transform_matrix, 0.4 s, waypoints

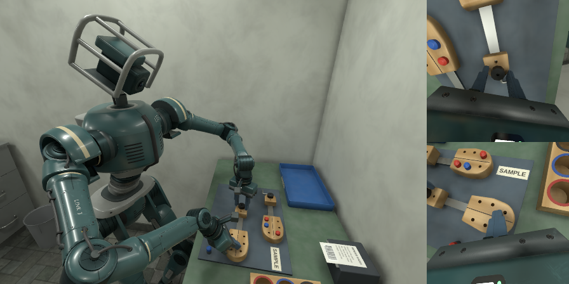R 471 18 52, 44 46 -77, 71 -70 -1, 0. L 414 214 60, 0 0 -100, -99 15 0, 39. Base. Camera 645 -484 678, -43 81 -40, 88 47 0
right matrix: 0.541 0.714 0.444 0.471 0.545 -0.700 0.461 0.018 0.640 -0.007 -0.768 0.052; gripper: 0.000
left matrix: -0.146 -0.989 -0.004 0.414 -0.989 0.146 0.005 0.214 -0.004 0.005 -1.000 0.060; gripper: 0.039
base: 0.000 0.000 0.000

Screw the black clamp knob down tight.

right matrix: 0.544 0.714 0.441 0.471 0.547 -0.700 0.458 0.018 0.636 -0.008 -0.772 0.048
left matrix: 0.677 -0.736 -0.001 0.414 -0.736 -0.677 0.006 0.214 -0.005 -0.003 -1.000 0.059
